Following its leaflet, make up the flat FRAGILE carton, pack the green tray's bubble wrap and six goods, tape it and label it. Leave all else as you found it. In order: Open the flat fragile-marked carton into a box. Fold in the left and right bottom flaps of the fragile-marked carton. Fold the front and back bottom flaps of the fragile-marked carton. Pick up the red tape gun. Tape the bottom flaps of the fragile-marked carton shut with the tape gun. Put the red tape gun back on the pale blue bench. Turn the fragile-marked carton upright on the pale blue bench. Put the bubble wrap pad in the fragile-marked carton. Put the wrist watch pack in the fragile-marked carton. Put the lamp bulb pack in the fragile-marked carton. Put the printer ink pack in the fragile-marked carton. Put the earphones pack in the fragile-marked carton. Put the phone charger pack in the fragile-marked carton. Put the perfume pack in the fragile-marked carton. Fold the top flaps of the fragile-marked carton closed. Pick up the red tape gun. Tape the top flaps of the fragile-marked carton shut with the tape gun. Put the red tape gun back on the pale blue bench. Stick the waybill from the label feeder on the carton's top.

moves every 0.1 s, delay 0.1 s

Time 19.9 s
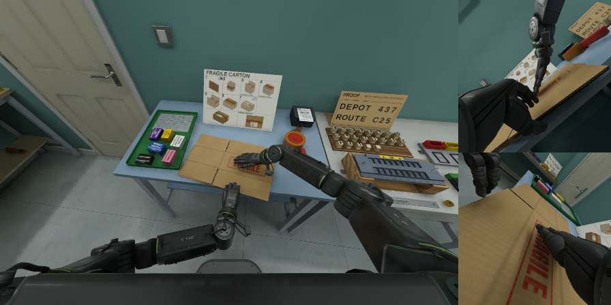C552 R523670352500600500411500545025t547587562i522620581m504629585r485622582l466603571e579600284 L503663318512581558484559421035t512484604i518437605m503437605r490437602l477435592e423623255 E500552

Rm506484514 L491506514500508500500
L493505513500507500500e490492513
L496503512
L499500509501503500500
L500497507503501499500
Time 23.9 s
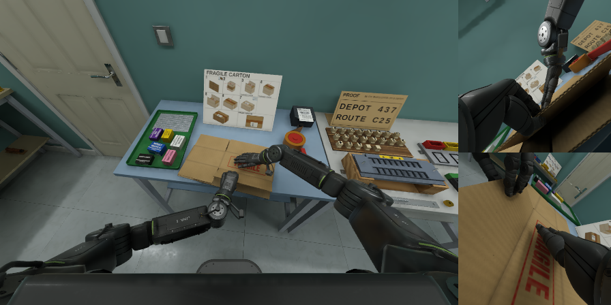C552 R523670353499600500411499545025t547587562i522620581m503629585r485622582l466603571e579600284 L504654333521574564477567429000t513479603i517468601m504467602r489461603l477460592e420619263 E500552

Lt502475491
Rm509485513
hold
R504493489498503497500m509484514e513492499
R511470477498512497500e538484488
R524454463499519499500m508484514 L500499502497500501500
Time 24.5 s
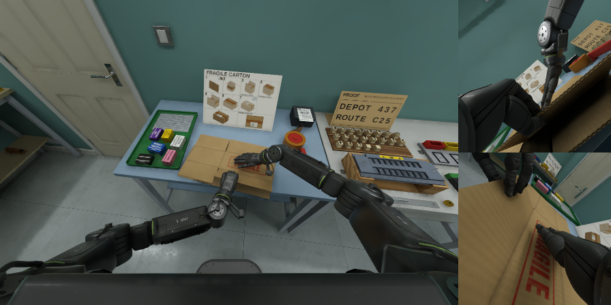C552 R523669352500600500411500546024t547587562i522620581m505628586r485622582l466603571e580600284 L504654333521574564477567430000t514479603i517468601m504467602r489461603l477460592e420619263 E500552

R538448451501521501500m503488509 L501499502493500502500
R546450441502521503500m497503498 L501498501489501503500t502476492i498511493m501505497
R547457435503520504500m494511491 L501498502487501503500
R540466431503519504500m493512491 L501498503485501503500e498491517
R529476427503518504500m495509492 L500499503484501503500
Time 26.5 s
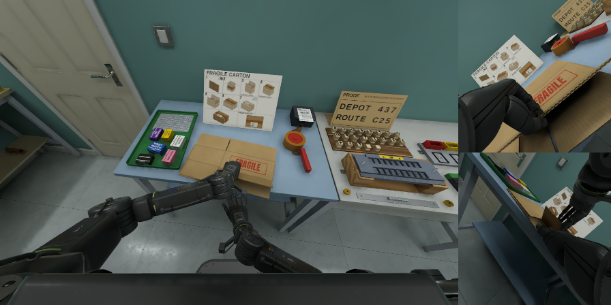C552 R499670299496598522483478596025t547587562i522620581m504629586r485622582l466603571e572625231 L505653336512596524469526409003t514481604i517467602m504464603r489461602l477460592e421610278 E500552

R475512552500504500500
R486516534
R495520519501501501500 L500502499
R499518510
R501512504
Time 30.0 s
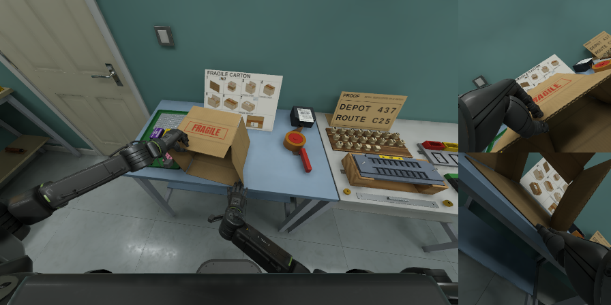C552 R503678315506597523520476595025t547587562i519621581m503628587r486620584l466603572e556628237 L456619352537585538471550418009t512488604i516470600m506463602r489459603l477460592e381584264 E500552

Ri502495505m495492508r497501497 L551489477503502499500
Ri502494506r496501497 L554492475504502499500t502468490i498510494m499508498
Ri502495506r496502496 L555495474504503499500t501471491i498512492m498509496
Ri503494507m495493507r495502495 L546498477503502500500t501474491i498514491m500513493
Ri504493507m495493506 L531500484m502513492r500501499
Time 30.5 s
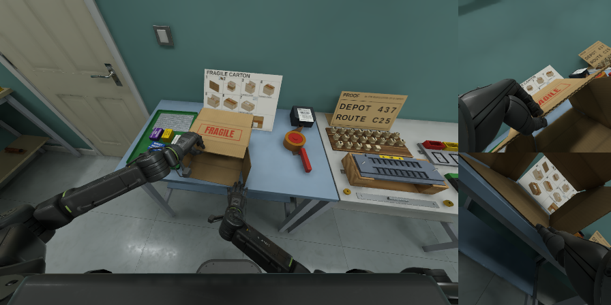C552 R503678315506597523520476595025t547587562i520621580m504628587r488619585l467603571e555628236 L475614343539581545470557423005t514481604i517467602m503461605r490463602l477460592e387593265 E500552

Ri504494506r494502494
R504505499496502501500i505494507r494502496 Lt498476492i498515490m502513492r500499500
Ri505492509r493503495
R504504499r493504495 Li498514491r501502499
Ri506493508r492504496
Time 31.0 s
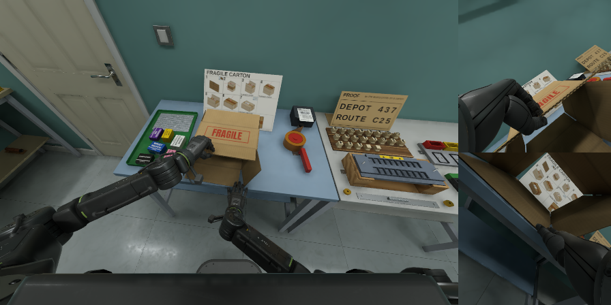C552 R502678315505597523520476595025t547587562i520622579m504628586r488618583l467603571e555628236 L482613339540579546470559425003t515480604i517467602m503462605r490463601l477460592e391598266 E500552

R503500499497501501500r492505495 Lt497477492m502513491r500501499
R500492499499500500500i507492509r491504496
R496486501500499500500i507491509m495492508
R490484504500498500500m496494506r491505495 L501503500498498501500
R482486509499496500500i505493507m498498503 L501504501498495501500
R473490515499493500500m501501500r495509490 L501505503498491501500
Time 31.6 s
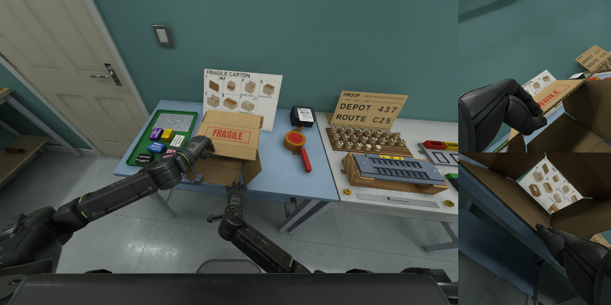C552 R501676314505597523519476595021t547587562i523620582m499623592r484614588l467603571e555628236 L482614339540579546470559425003t514480604i517467602m504462605r490464600l477460592e391598265 E500552

R471496518499492500500m504502498r495509490 L501505504498490502500t496477493i498513492m502513491
R475502517499493500500m504503497r496510489 L501505504498492502500
R483509513500495500500i503495505m506504496r496512487 L501503503498494501500i498515490
R491515509i502495505m506504496r496513486 L501502500
R496517506i501495505m508504496r496513486l500501499
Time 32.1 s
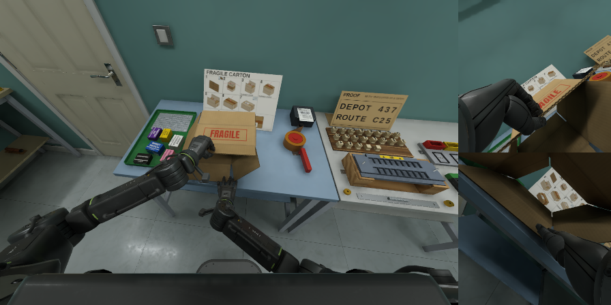C552 R491674320502597522512478597022t547587562i525619583m497624591r484615588l466603572e548628242 L482615341533580549478557421001t513479604i517467602m504464604r490464600l477460592e395602266 E500552

R499516504i501494506m508504496r496511486 Lt496478493m502512491
R501514502i500496504m509504495r502500500l500501499 L502500498
R504511502i500494506m510503496r503498504 L504501499
R508509501i499493507m511502496r503498503e508499505 L509501499
R515508499m511502496r502498502l500499501 L515501498
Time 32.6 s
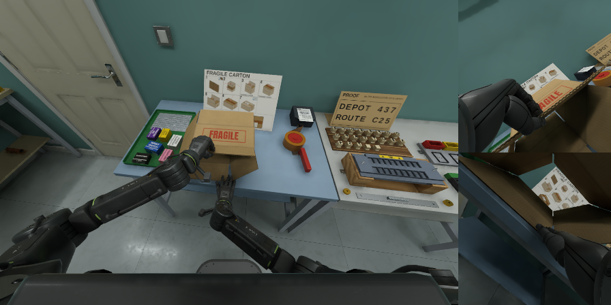C552 R490678323502597526511474596025t547587562i525622579m498628586r483625577l466604571e547628244 L482615342532580550480557421000t513479604i517468601m504465603r490464600l477460592e396603267 E500552

R521507498i498492509m510502496l500500499 L521500496
R525507496i497492509m511502495r498496504l500500499 L525500495i498514490m502512490
R528506495i495492509m509502494r498495506l500499500 L526500494e518507510
R529506494i493491510r494496506l500499501 L527499493
R529506494i492490511m507503492r492495506l500500501 L527499493
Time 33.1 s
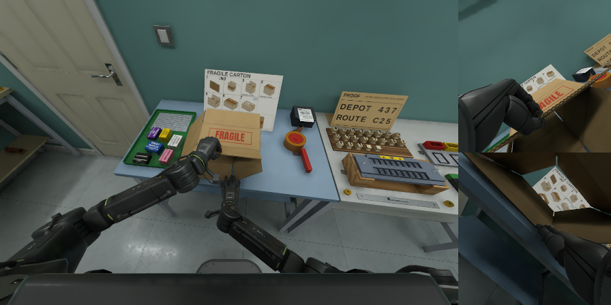C552 R496679322502596526509473596027t547587562i530623577m505630585r492625577l467604570e554628242 L488616341532581550480557421000t512479604i517469601m504465603r490464600l477460592e403606269 E500552

R529506495i491490512m507504491r491494508l500500501 L527499493
R529506495m507502496r490493508 L526499494
R529506494i490489513m507502498r489493509 L526499494
R529506494i489488514m507501500r489492509 L527499494
R529506494i489488513m507501500r488492510 L527500493
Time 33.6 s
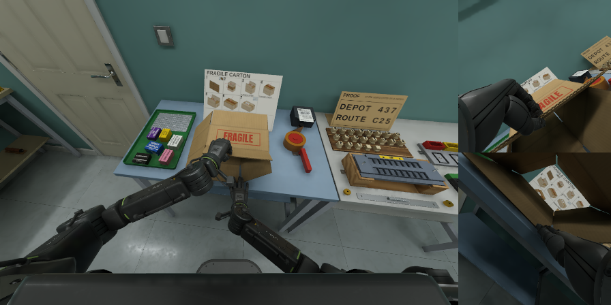C552 R506679320502596526508474596027t547587562i529623577m504630581r493625577l467603572e562627239 L498616339532581550480557421000t511480604i517469601m504466602r490464600l477460592e411610271 E500552

R529506494i489486514m507500500r487491510 L527500494
R530507494i489486514m508500500r487490510 L526500494
R530507494i488486513r487490510 L527499494e522504508
R530508494i488486513m509501500r486489510 L527499493
R530508494i489486513r485489511e522494498 L527499493
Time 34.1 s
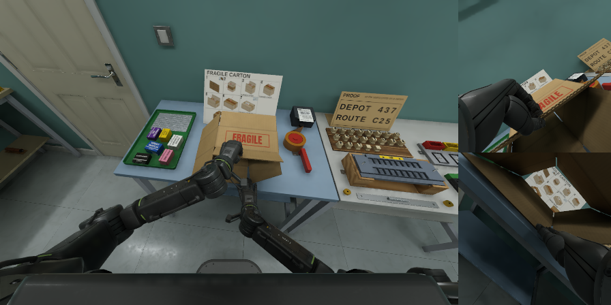C552 R515679319502596527508473596026t547587562i525622579m503629583r491624579l467603572e570626236 L507616337532581550480557420000t511480604i517469601m504466602r490464600l477460592e420613273 E500552

R530508494i490485513m509502497r485488511 L527499493
R530508494m510501499r484488511 L527499494
R530508494r484488511 L527500494
R530508494m511501499r484487511 L527500494
R530509494i492485512m512501497r483487511 L527500494t500478493i498514490
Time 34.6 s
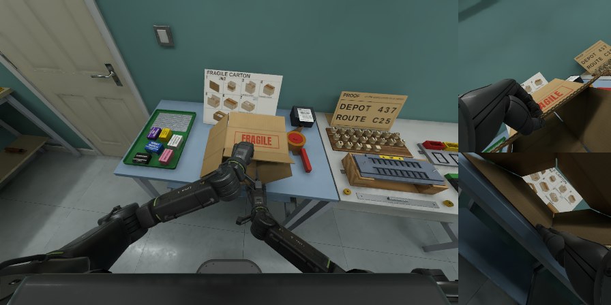C552 R525678317502596528507472596025t547587562i521621581m501629586r490623580l467603572e578623234 L518616335532581550480557421000t511480604i516469601m504466602r490464600l477460592e429615275 E500552

R530509494r483487510 L527499493
R530509494m513501497r482487510 L527500493e523500504
R527509494i493485512r482486510 L523499494
Rm514502496 L516500496
Ri494486512r481486511
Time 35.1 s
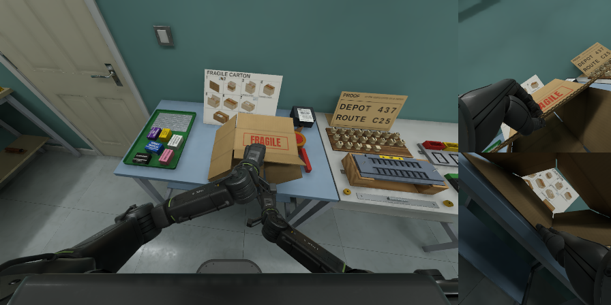C552 R534678315503596528507472596024t547587562i521620582m501628587r490622581l467603572e585620231 L527616333532581550480557421000t511480604i516469601m504466602r490464600l477460592e437616276 E500552

Rm514502495
Rm514502494r480485511
Ri495486512m515502494
Rm515502494r479485511
R505506498495502502500m515502493r478485510 L503503501
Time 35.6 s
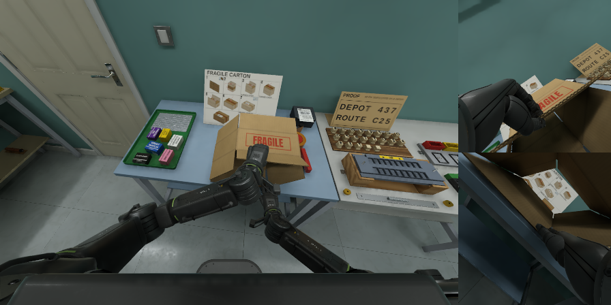C552 R536678315503596528507472596024t547587562i521620582m502628587r490622581l467603572e586619230 L528616333532581550480557421000t511480604i516469601m504466602r490464600l477460592e439616276 E500552

R502500498498501501500m515503493 L503509504499498500500
R500495496499500500500i495487512m516503492r477485510 L503515508499497499500
R499492491i497488510m510501496r478485509l501501499 L503518509500496499500t501477493i498515489
R495490487i502489509m497499502r481489506l505502498 L501516507500496499500
R487488486497501501500i504495504m493499504r483489504e500500498 L500511503
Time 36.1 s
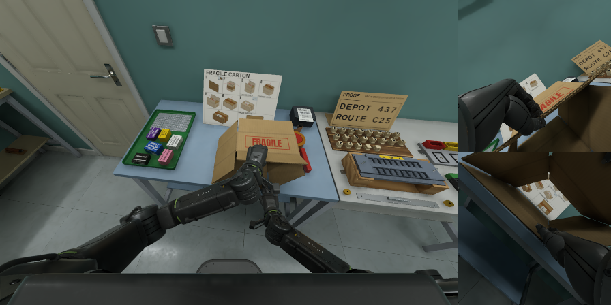C552 R535676313503596529506471595021t547587562i515611590m516631580r480615588l461598576e585619229 L528620335532580551483558420000t511480604i516469601m504467602r490464600l477460592e439616274 E500552

R477490490496500501500i501500500m493501502r490491505l505505495
R467493497495500501500i501502499m492498504r496497501l501502498
R463496508495500501500i504509492m494498503r498501498
R467498517496500501500i505510491r503506495
R476502523497500501500i504508492r511510493
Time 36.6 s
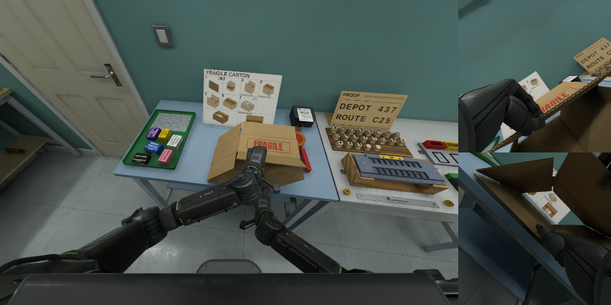C552 R524673312502597524506476597022t547587562i520614588m504629585r470608591l465604570e581621230 L528622336531580552485558420000t511480604i516470600m504467601r490464600l477460592e440617273 E500552

R485508523i502504495r512507496
R492514519r509507495
R496519513i500501499r506505496
R498518507r503503498 Lt503477493m501509493
Rr503502498
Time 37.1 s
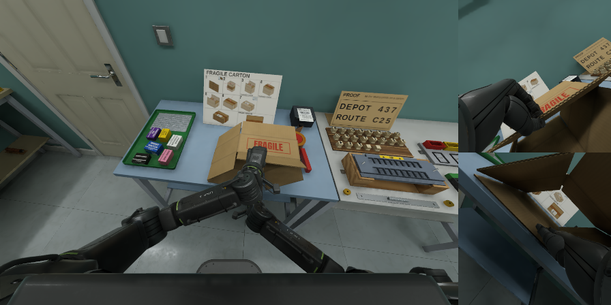C552 R520677319501597522506478597025t547587562i523620581m503630585r483621583l466603571e573624237 L528622336531580552484558420000t510480604i516470600m504467601r490464600l477460592e440617273 E500552

R500508501r503501499
Rr504499501
Ri501497503m502496505r504499502
Ri501497504m502495506
Rm502495506
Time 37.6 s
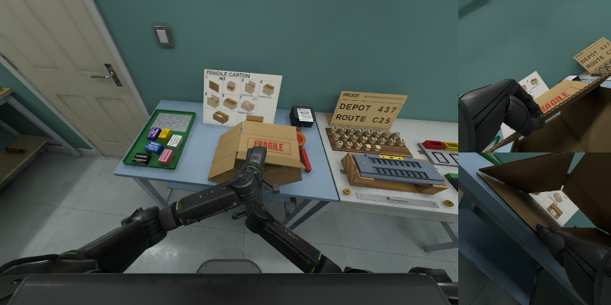C552 R520679321501597525507475597027t547587562i522622579m503632582r485624579l466603571e572625237 L528623337531580552484558420000t510480604i516470600m504467601r490464600l477460592e440617274 E500552

R500505499m503494507r502498501 L493492503497500500500
R500506499 L479483510494501501500
R500507499i501496505m503493508 L466474517491501502500e474483520
Ri500495505r501498502 L457471521490501503500t504476493i498514489m501508494e467479523
Ri500494506r500497503 L450474522491501502500e461479518
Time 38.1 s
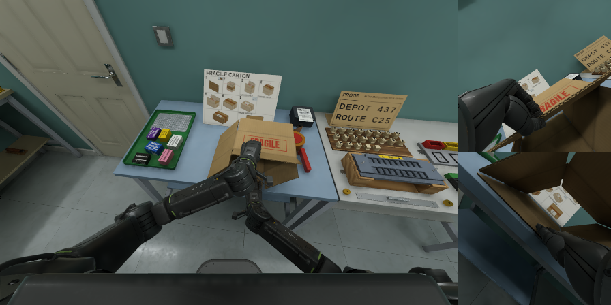C552 R519679321501597525506475596028t547587562i523623579m504632581r487624578l466603571e571625238 L523619339531582548483554417000t511481604i516471600m504468601r490464600l477460592e436615277 E500552

Ri499494507r499497504 L445481521494501501500e455481509
Ri499495506m501491510r499496505 L442488519496501499500e449483500
Ri498494507r498496505 L440494518498502498500
R500506499i498493508m501490511 L439502517
Rr498495506 L440510517t503474492i498512491m501507496
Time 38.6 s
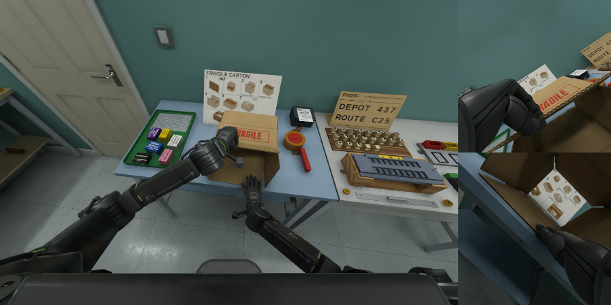C552 R520679322501597525506475597028t547587562i523623578m504632581r487624578l466603571e572625239 L501610346532586540481547414000t512482604i516472599m504468600r490464600l477460592e418608281 E500552

Ri498492509m501489512r498495506 L442517517
Ri498492509m501489512r498495506 L444522516
Ri499491509m501488513r498495506 L446528515
Ri499491509m501488513r498495506 L450534515
Rm502487513r498494507 L463530510
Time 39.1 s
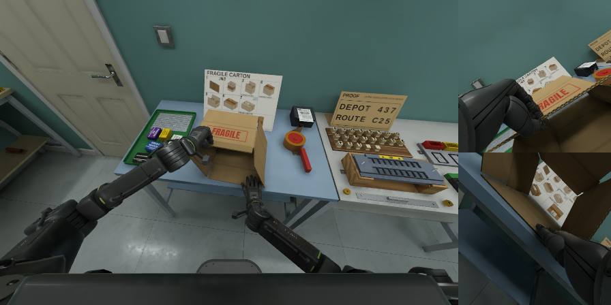C552 R520679322502597526506474596026t547587562i522621580m503631583r485623580l466603571e572625239 L478615351532586540481548414000t511483604i516472599m504468600r490464600l477460592e400602272 E500552

Rm502486514 L485519504501500499500e490498489
Rm502486514r499494507 L510504497502501499500
Ri499492509m502485514 L530490491504501499500
L545485487505501500500
Ri500492508m503485514r499495505 L554486485505501500500
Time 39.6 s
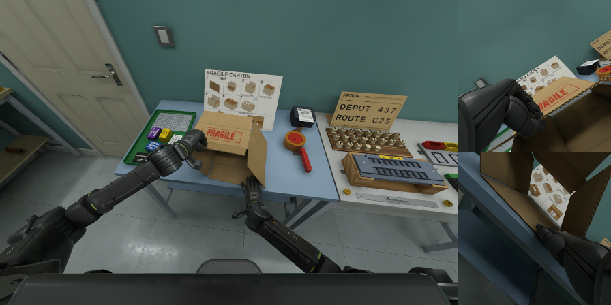C552 R520679322502596526506474596025t547587562i522621581m503630584r485622582l466603571e573625238 L476617350533583544480552417000t511482604i516472599m504468601r490464600l477460592e396601268 E500552

Ri500493507 L557491483505502500500
Rm502485514 L559496482506502500500
Ri499492507r498494506 L550499485505502501500e537520505
Rm502484515 L534501490e525512504
Le512504503
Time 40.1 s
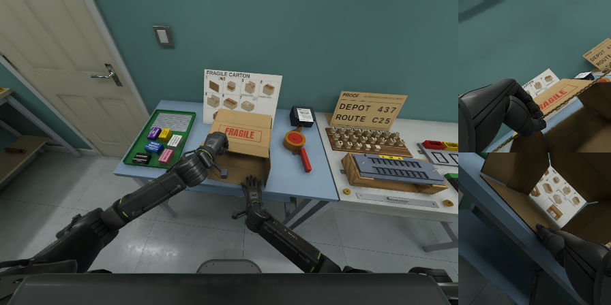C552 R519679322502596527506473596025t547587562i523620582m504630585r486622582l466603571e572625238 L496613344534579551478559422000t511482604i516472599m504467601r490464600l477460592e410611270 E500552

Ri499492508r498495505
hold
hold
R501495497497500501500i499493507e506498504 L498502500
R502483495499499500500 L496502501t505474493
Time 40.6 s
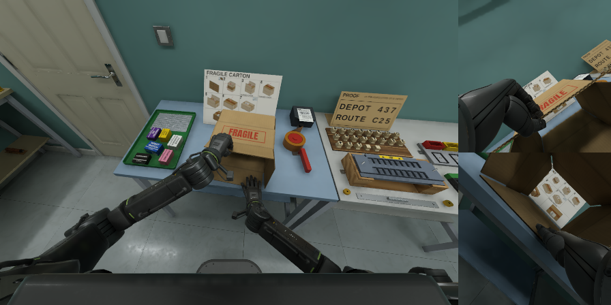C552 R519679322502596527506473596025t547587562i523620582m504629585r486621582l466603571e572625238 L499613343534579551478560423000t511482604i516471600m504467601r490464600l477460592e413612270 E500552

R507475481497495500500r498496504
R513472464495490500500i499499501r500501499
R521471448493485500500i500505495m500496502r501504496
R530470441492480500500i501507494m498510491r501504496e569460479
R541465448493478500500i501505495m498513488r501503497e580443488
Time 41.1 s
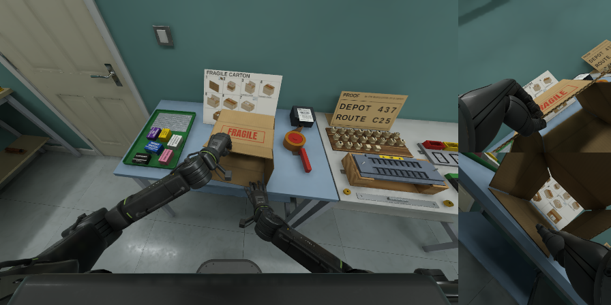C552 R523670313500597524498476597015t547587562i522615587m506614599r484619585l466603571e583621233 L498613343534579551478560423000t512482604i516471600m504467601r490464600l477460592e412611270 E500552

R552460460493476499500
R560454476495475499500m500506494
R563450489496475499500 L499503500
R559447504496476499500
R551445517496477499500
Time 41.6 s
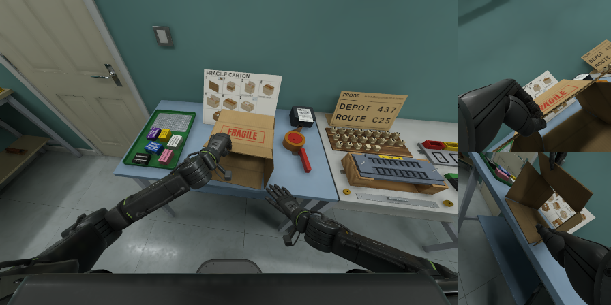C552 R542655299495599516467484593025t547587562i523620582m504629586r485622582l466603571e614592232 L497613343534579551478560423000t512482604i516471600m504467601r490464600l477460592e411611270 E500552

R541443533497479499500
R532442546498481499500
R521443557499483499500
R509446563499484500500
R494454564499485501500
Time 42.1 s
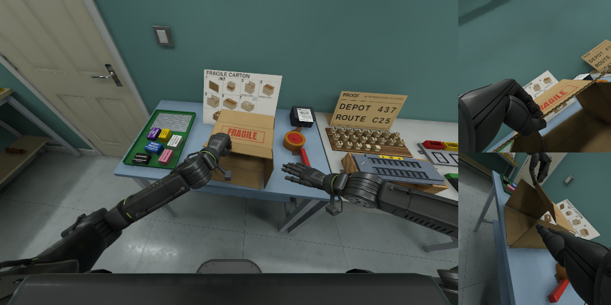C552 R560632314494599509440489579025t547587562i523620582m504629585r485622582l466603571e624563241 L497613343534579551478560423000t512482604i516471600m504467601r490464600l477460592e411611270 E500552

R481464563499485501500
R466477562500486501500
R454488563500488500500
R446498561500490500500 Li498512491m501507496
R444505558500492500500
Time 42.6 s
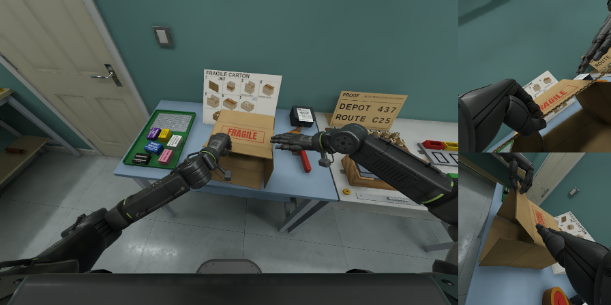C552 R553621337492599507427489568025t547587562i523620582m504629585r485622582l466603571e615579259 L497613343534579551478560423000t512482604i516471600m504467601r490464600l477460592e411611270 E500552

R454513544501494500500
R467519529501496499500
R482525514
R492527506 Lt503480495i498509494m501505497
R497521501501500500500 Lt501493499i499503498m500502499
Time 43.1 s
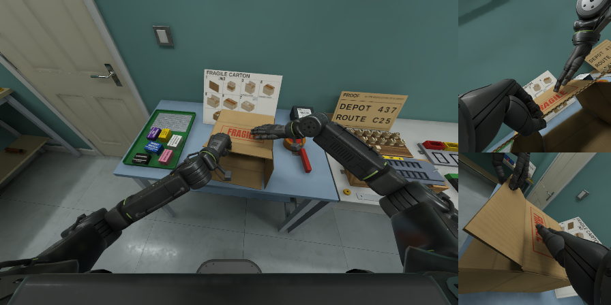C552 R537627354491599505421490561025t547587562i523620582m504629585r485622582l466603571e600589276 L497613342534579551478560423000t512482604i516471600m504467601r490464600l477460592e411611269 E500552

Lt500501500i500499500m500499500r500499500
Lt500501500r500498500l500498500
R500505499m500497503 Lt500501500i500499501m500497501r500497500l500497500
Rm500497504r500499500 Lt501501499i500498501m500497500r500497500l500497500
Lt501503499i500493501m499492501r499492501l500494500
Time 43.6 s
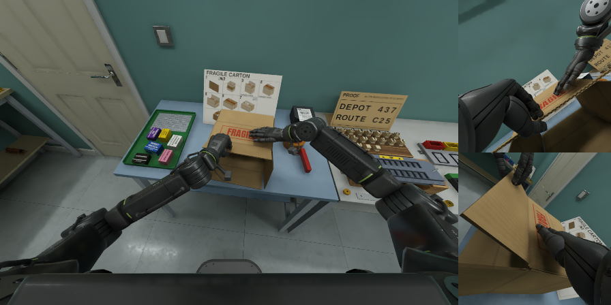C552 R536630355490599507421488561026t547587562i523621580m504631582r485623581l466603571e598592276 L497614343534579550478559422006t511486604i517469601m504465601r490462600l477458592e411611269 E500552

Rm499496505r500499501 Lt502505500i501478502m499483502r499486501l500486500
Rr500500501 Li501474503m499485503r499483502l500485500
Ri499498502 Lt501501501m500486503r500488501l500489500
Rm499494507r500498503 L498499499500501498500t500498501i500492502m500491502r500493501l500494500
L489494498497508490500i500498501
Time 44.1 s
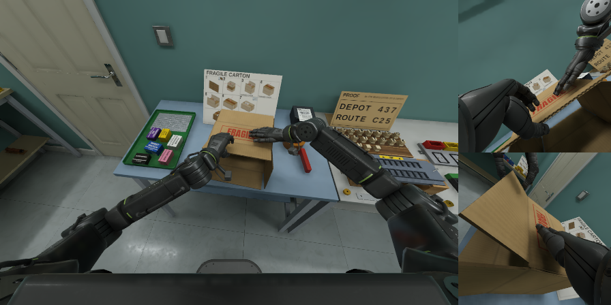C552 R536630355490599508421487560027t547587562i523621580m504632582r485623580l466603571e598592276 L497614343534580550478559422034t513491604i517443604m503446605r489443602l477441592e411611270 E500552

Rm499493508 L480488497494515480500
Ri499498502m499493508r500497503 L471483496492521472500t500498500
Rm499492508 L467481495491523468500t500497500
Ri500498503m499492508 L466479494491524467500
Ri500498503m499492508r500498501 L467479496491523468500
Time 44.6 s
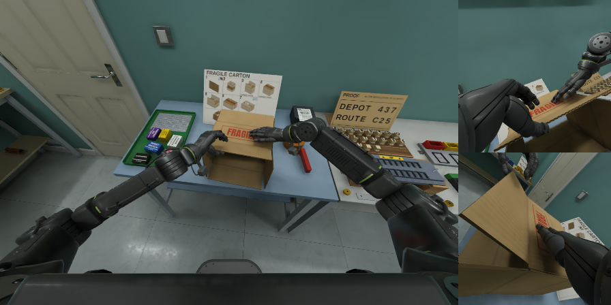C552 R536630355490599508421487560025t547587562i522620581m504630584r485622582l466603571e598592276 L492610341561571535477558422035t513489605i517442605m503442605r489442602l477440592e397603266 E500552

Ri500499502 L475484498493516476500
Rm500492508r501499501 L483490500t500498500
Ri500498502r501500500 Lt500497500
Ri500496504m499492509 Lt500496500
Ri500497503r501499501 L500499500500501499500t500495500
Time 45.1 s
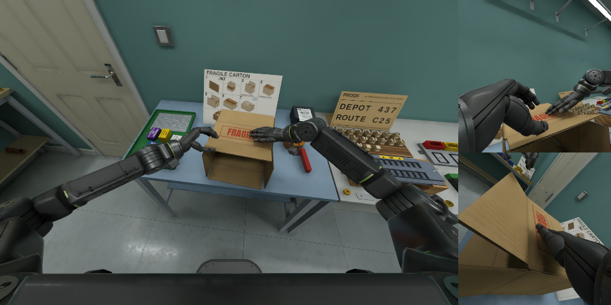C552 R536630355489599508421487560025t547587562i522620582m504629584r485621582l466603571e599592276 L484604339584552515478558422031t513485605i517442605m503442605r489441602l477440592e385588267 E500552

Ri500499500 Lt500495500
Rm500492509r500500501 L500500500
Rr500501500
Ri500500501m500492509 Li500499500
Ri500500501m499491509r499500500 Lt512494500i501491501m500496501r500499500
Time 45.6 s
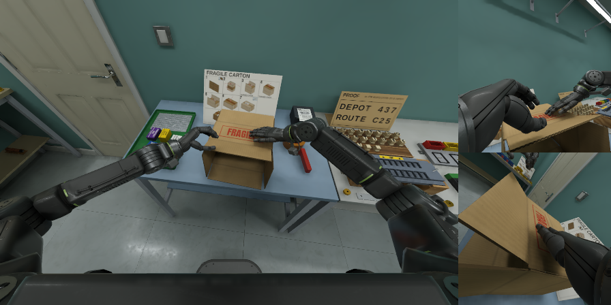C552 R536630355489599508421487560025t547587562i522620581m504630584r486622582l466603571e599592276 L483604340585551514478559422025t513480605i517442605m503442605r489441602l477440592e385588268 E500552

Rm499490510r499500499 Lt532479493i502470498m500478503r500490502l499497500
Ri501500500 Lt541463481i503454488m500452497r499473501l496487498
Ri500499500r500500501 Lt529452468i504452477m500443485r497450488l491469490
Ri500500499m500491509 Lt502451463i503472483m501457479r497453482l491466484
Ri500499500 Li501488491m501481487l495477486
